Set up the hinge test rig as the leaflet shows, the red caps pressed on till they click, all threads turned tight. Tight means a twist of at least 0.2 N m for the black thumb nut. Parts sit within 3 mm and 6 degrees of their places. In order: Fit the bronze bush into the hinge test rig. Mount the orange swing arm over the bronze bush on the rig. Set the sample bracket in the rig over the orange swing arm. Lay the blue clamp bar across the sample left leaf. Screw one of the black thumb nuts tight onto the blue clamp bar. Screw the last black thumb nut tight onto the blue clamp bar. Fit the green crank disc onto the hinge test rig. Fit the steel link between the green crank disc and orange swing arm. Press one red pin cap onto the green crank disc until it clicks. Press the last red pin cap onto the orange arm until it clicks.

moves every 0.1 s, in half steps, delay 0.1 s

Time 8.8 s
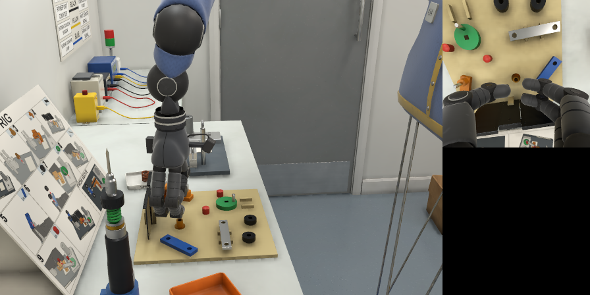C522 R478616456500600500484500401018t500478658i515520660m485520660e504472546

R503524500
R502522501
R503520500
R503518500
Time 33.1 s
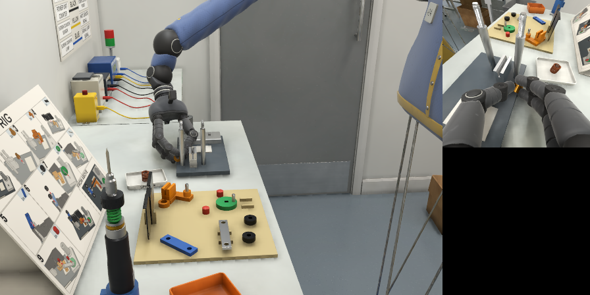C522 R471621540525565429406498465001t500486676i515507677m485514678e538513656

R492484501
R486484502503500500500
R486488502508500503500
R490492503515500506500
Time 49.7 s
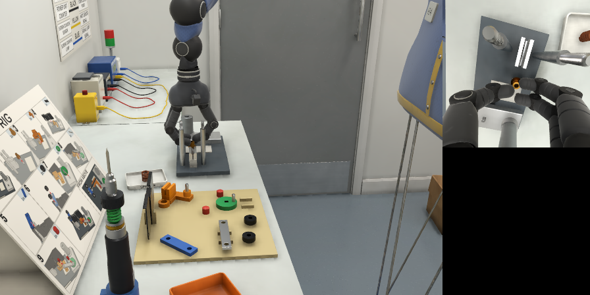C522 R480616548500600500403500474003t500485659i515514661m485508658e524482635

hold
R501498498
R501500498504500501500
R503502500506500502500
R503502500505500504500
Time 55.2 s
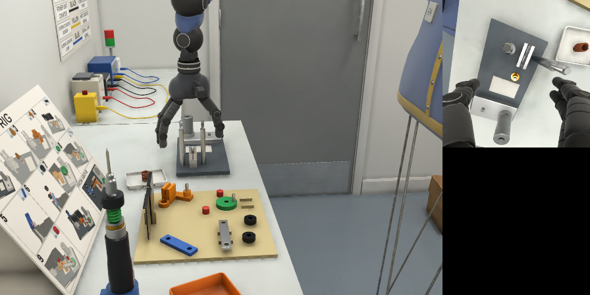C522 R480609545499600501413500451137t500419677i515578679m485579678e523475631

R494470451498410496500t500507500i500489500m500489500e484474461
R494474451498404496500t500507500i500489500m500489500e482474454
R494478451498404496500t500506500i500488500m500488500e481470451
R496478452498400496500t500507500i500489500m500489500e482468444
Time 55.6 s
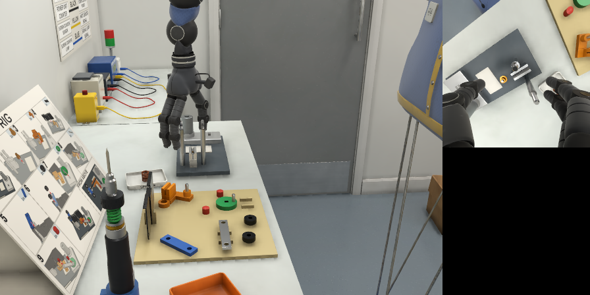C522 R478603534502600500467501406115t500428677i515566678m485566678e519468621

R496480455501402496500t500507500i500489500m500489500e481470441
R495480454501400496500t500508500i500488500m500488500e482466434
R496482455501400496500t500509500i500488500m500488500e484464428
R498482456502400497500t500509500i500488500m500488500e488462426
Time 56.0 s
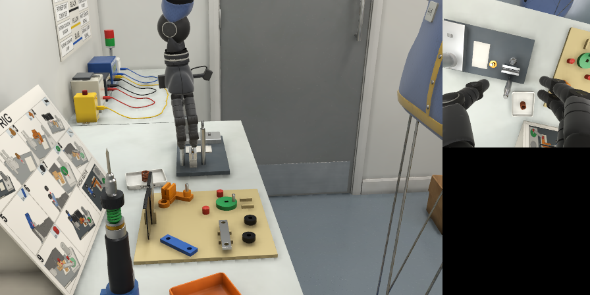C522 R477600524505600503542501409092t500437677i515552678m485552678e516460606

R497482458504400498500t500509500i500488500m500488500e489462422
R498482456504400498500t500509500i500488500m500488500e491462421
R498482456506402499500t500509500i500488500m500488500e496460425
R498484456504402501500t500511500i500495500m500495500e501462426
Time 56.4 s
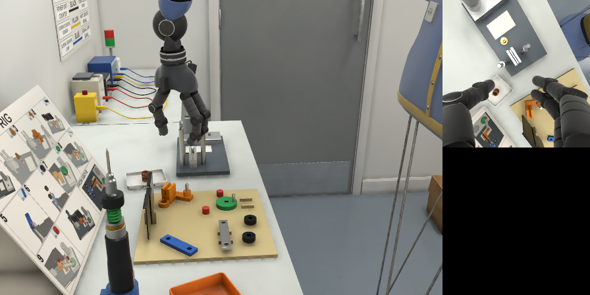C522 R476597516503600509590502456070t500447677i515539678m485540678e515452593

R498482456504402501500t500511500i500495500m500495500e504460431
R497482453503400502500t500512500i500496500m500496500e508462436
R497484450503400502500t500512500e510464443
R498484449504402505500t500503499i500496499m500496499e511468448
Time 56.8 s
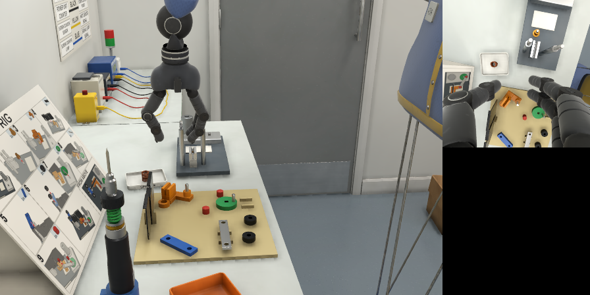C522 R474594507494599512596502529050t500460677i515533678m485533678e516442577

R498484446502402504500t500503500i500499500m500499500e512470457
R496488442502406504500t500503500i500499500m500498500e508482466
R494502431499422504500t500507499i500497499m500497499e486524482
R493518422499442504500t500501500i500499500m500499500e464566498
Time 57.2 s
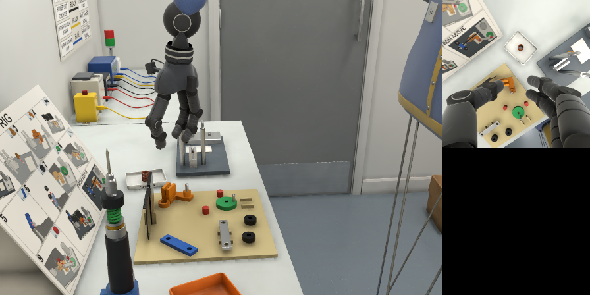C522 R473591494485599507552502585043t500465677i515531678m485531678e519435566

R493550445499468502500t500501500i500501500m500501500e456582495
R498572473e464574488
R502564491e469570502
R504544498e474566518
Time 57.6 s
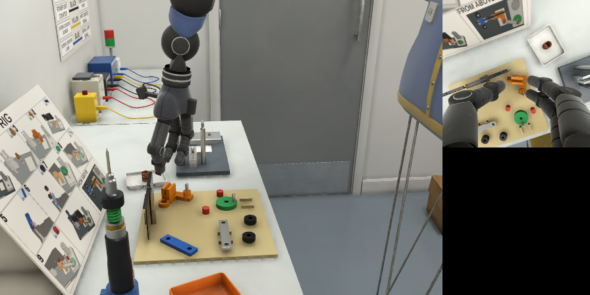C522 R471605484483599503534503594041t500467677i515531678m485531678e510453564

R503520500e484542518
Re494518505
hold
hold
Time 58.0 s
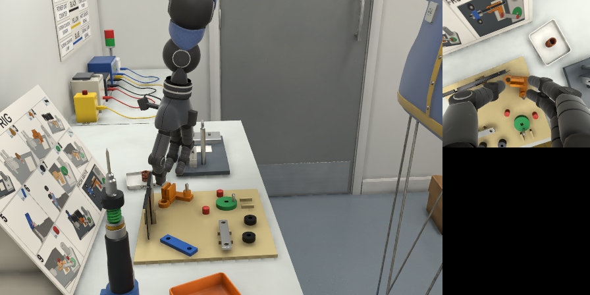C522 R471608484483599503534503594041t500467677i515531678m485531678e508458566

R503514500500500503500
R502530501
R502536501
R503532500
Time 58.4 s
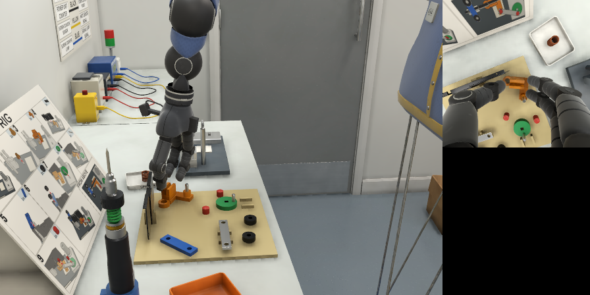C522 R471612484482598503534503594041t500467677i515531678m485531678e507460566

R504524498
R502512497
hold
hold
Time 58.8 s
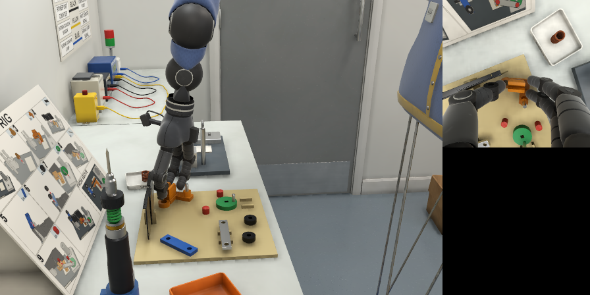C522 R471617485482598503534503594041t500467677i515531678m485531678e506464565

Rt500504500i500496500m500496500
R501498498t500505500
Rt500505500i500495500m500495500
Rt500505500i500495500m500496500
Rt500505500i500496500m500496500
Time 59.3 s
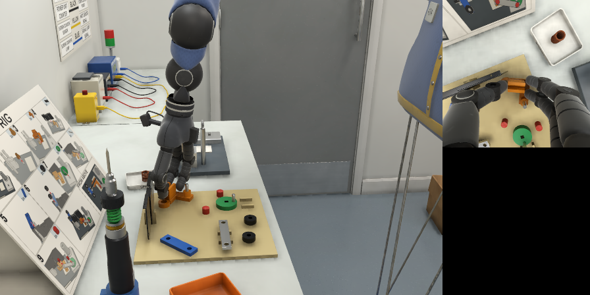C522 R471617485482598503534503594033t500472677i515528678m485527678e506464565

Rt500501500i500495500m500496500
Rt500503499i500498500m500499500
Rt500508497i500494498m500495498
Rt500514495i500491497m500491497
Rt500515494i500490496m500490496
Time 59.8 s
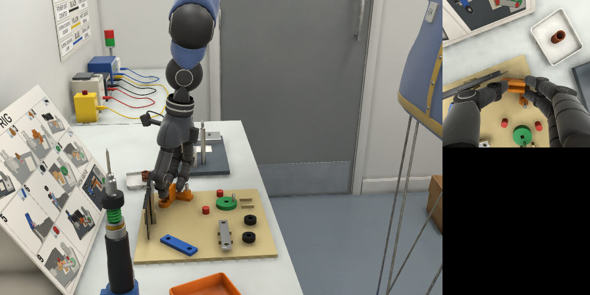C522 R471617485482598503534503594027t500475676i515524678m485524678e506465565

Rt500515495i500489497m500489497
hold
hold
R503474500
R503448500
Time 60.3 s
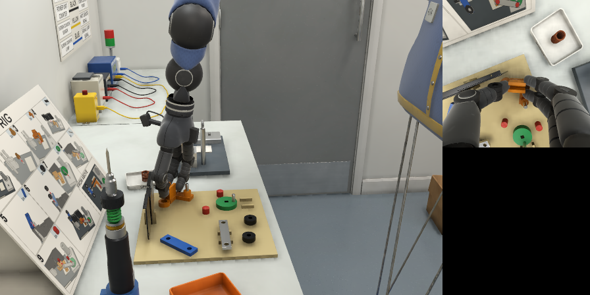C522 R471617485482598503534503594026t500476676i515524678m485524678e506464565

R501418498
R502396501e526434515
R505388516e533426529
R509396539501498498500e536432552
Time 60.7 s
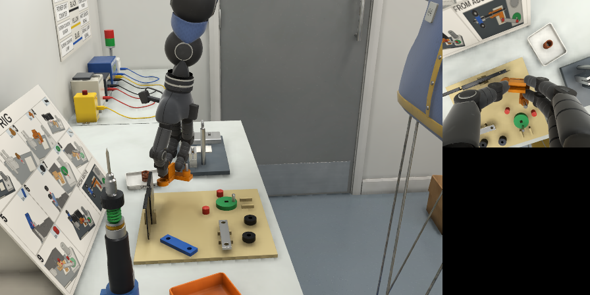C522 R471601485482598503534504594026t500476676i515524678m485524678e510453568

R510420570501490498500e537446577
R513444597501482498500e539460599
R515462611501478498500e542470608
R517472615503474500500
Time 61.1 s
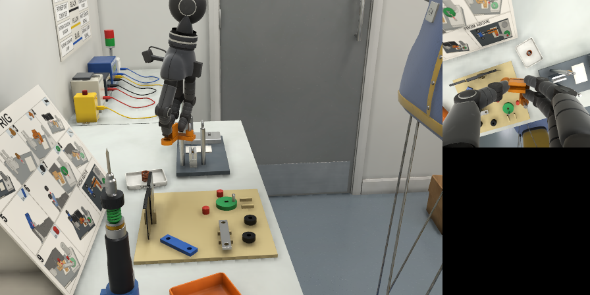C522 R474582503482598501525503597026t500476676i515524678m485524678e521438591

R518478610503472500500
R516482609503472500500e548492606
R516490612503474500500e552496604
R518498613501476498500e552506604
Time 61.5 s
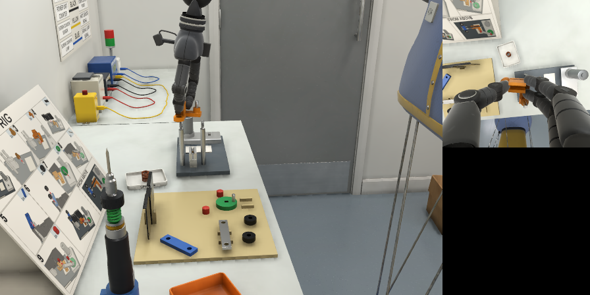C522 R477579528482598499504502600026t500476676i515524678m485524678e533435616

R517516608501480498500e544520595
R514538598503486500500e532534581
R511574563e498552546
R505598524
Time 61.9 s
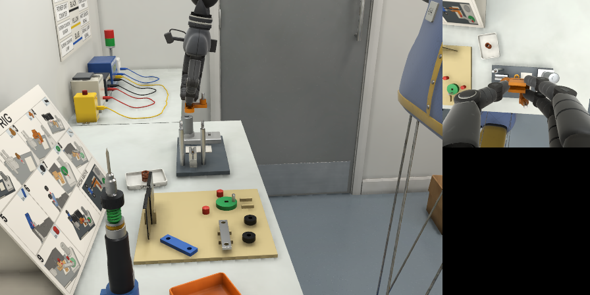C522 R480583549482598497491502600026t500476676i515524678m485524678e540439631

R500596503e460590517
R501578498e469604532
R504558498e479596534
R503534500e490574530
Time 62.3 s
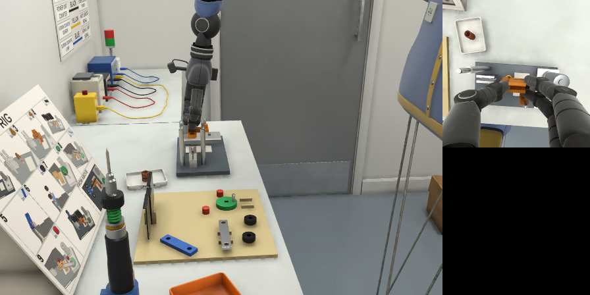C522 R480604553483599498490501600026t500476676i515524678m485524678e533457635

R502516497
Rt500513496i500488496
hold
hold
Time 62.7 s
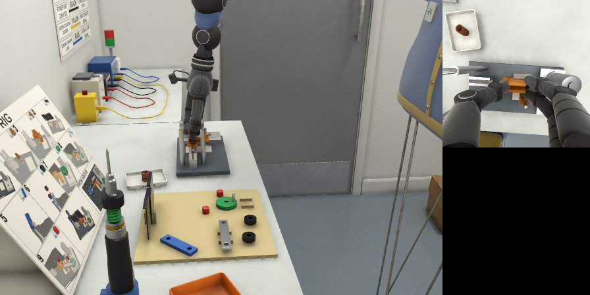C522 R481609553483598498490501600026t500476676i515524678m485524678e531466638

hold
R501500498501500498500e498516506
R500502497502500497500e493524502
R501506498e493526502
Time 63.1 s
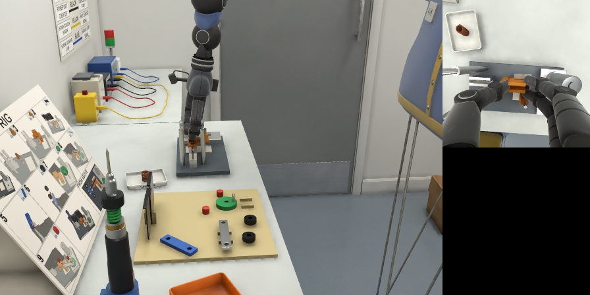C522 R480609553483599498490501600026t500476676i515524678m485524678e531467639

R501506498e496526505
R501506498e499532512
R501504498e500530513
R500500497e500528510
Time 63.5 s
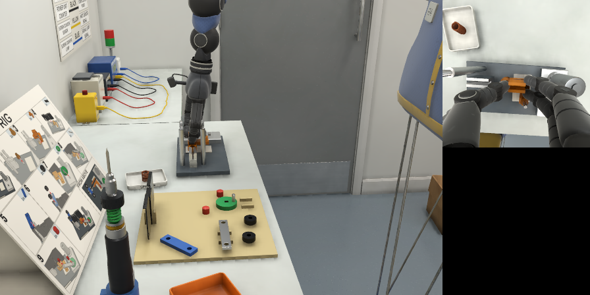C522 R480612553484599499490500600026t500476676i515524678m485524678e530472640

Re500528510
R502500497
R504500498
R501496498
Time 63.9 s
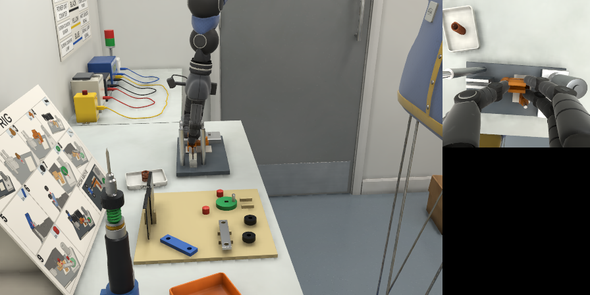C522 R480612553484599498490500600026t500476676i515524678m485524678e530476642

R504498498
R504498498
hold
hold
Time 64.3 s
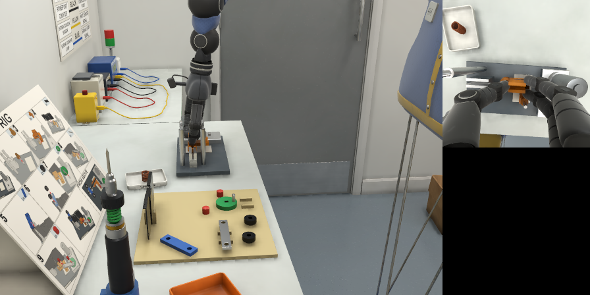C522 R480612553484599498490500600026t500476676i515524678m485524678e530476642

hold
hold
R504498498
R506498499
hold
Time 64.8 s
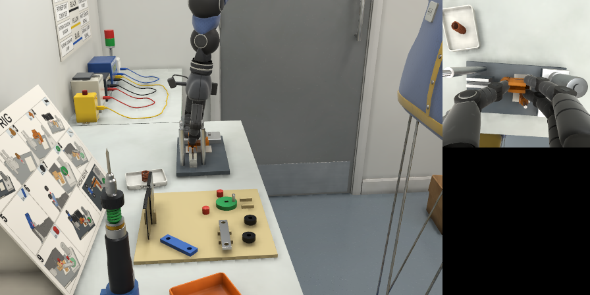C522 R481612553484599498490500600026t500476676i515524678m485524678e530476642

R502500497
R502500497
R504500498
R503502500
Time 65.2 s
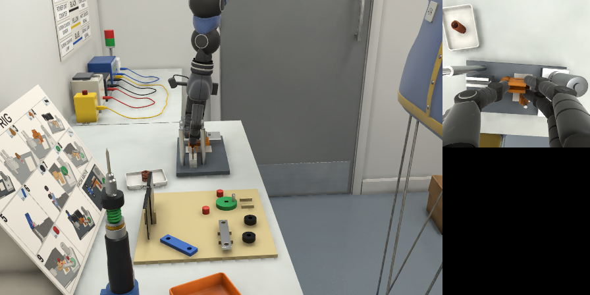C522 R481612553484599498490500600026t500476676i515524678m485524678e531476642

hold
R500500500
hold
R500500497
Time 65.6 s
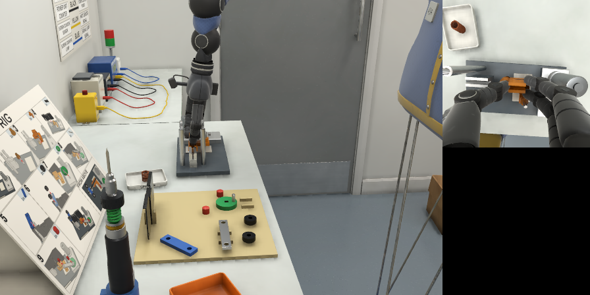C522 R481612553484599498490500600026t500476676i515524678m485524678e531476642

R501500496
R502504497
R504508498
R501496498t500512497m500488496
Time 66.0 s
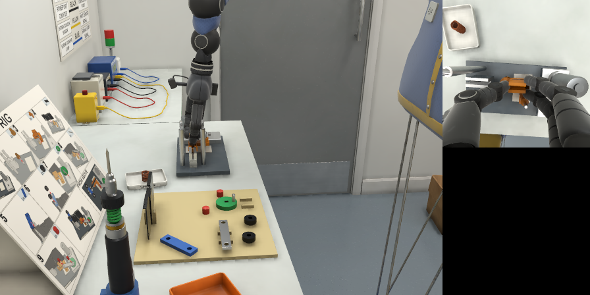C522 R481613553484599498490500600025t500477676i515525678m485525678e531477642

hold
hold
hold
hold
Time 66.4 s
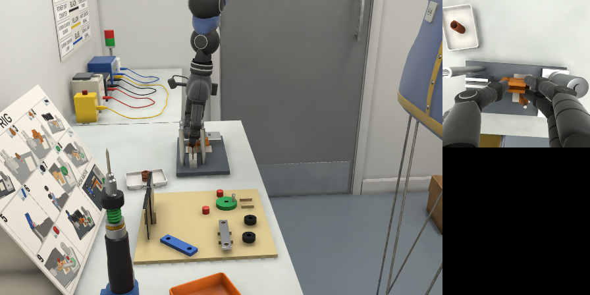C522 R481612553484599498490500600026t500475677i515524678m485524678e530476642

R504496498
hold
R502496497
hold
R504496498
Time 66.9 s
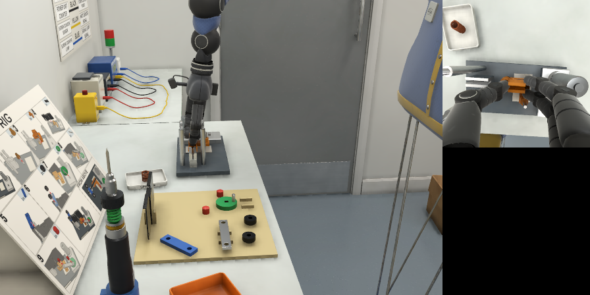C522 R481612553484599499490500600026t500475677i515524678m485524678e530476642

R506498499
R503498500
R498498499
R498498496
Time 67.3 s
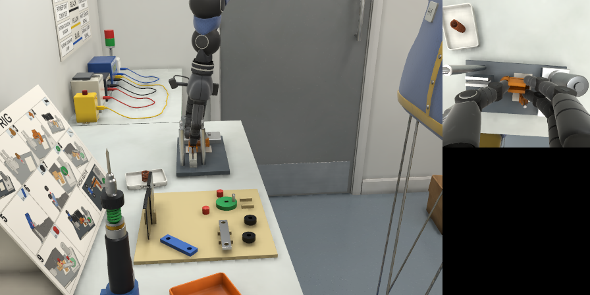C522 R481612553484599499490500600026t500475677i515524678m485524678e531477642

R499498494
R502498494
R505498494
R506498495
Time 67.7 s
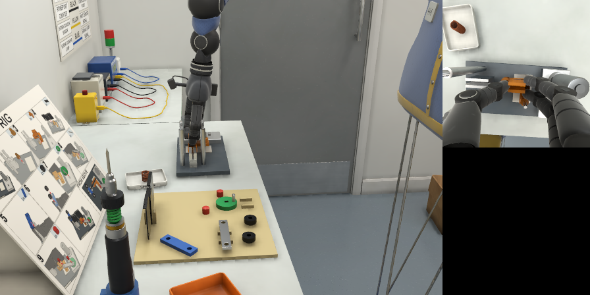C522 R481613552484599499490500600026t500476677i515524678m485524678e530477641

R507498498
R504500498
R501504498
R501506498
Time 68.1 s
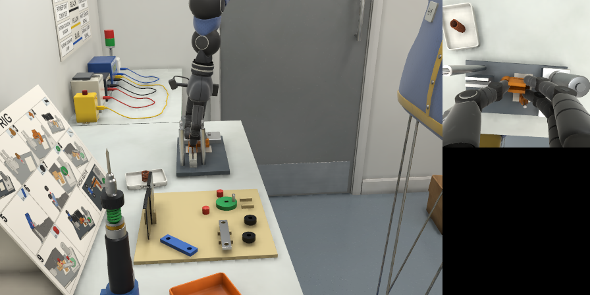C522 R481613553484599499491500600026t500476677i515524678m485524678e530477642

R501506498
R502506497
R502506497
hold
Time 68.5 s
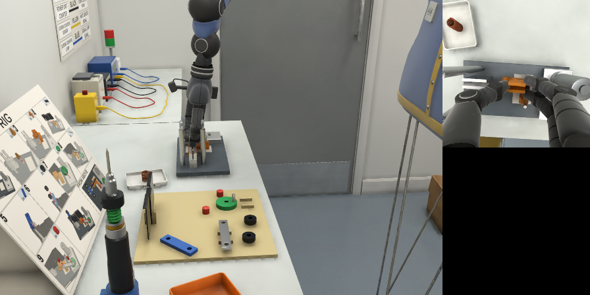C522 R481615553484599499491500600026t500475677i515524678m485524678e530478642

hold
Rt500511496i500490497m500491497
Rt500505499i500496499m500496499
R504496498t500499500i500501500m500501500
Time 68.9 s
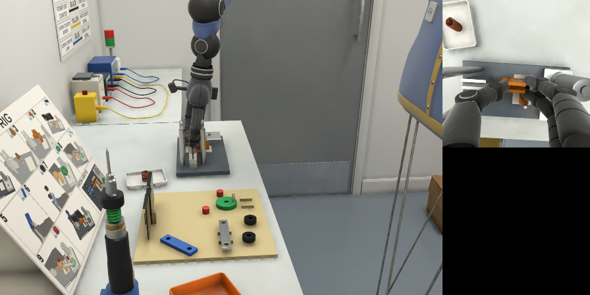C522 R481615553484599499491500600026t500476677i515524678m485524678e530479642

Rt500498500i500502500m500502500
R502496497t500497500i500503500m500503500
R502492497t500504499i500498500m500498500
R502472497t500510497i500493498m500493498
